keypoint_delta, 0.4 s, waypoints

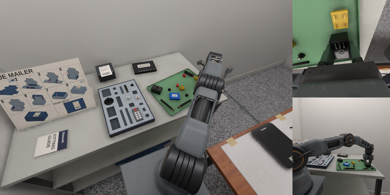R 395 633 664, 0 100 0, 89 0 46, 43. Base. Head -21 50. Camera 672, 0 77 64, 100 0 0

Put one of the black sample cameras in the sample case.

R500487500509500505491500495 B500500500
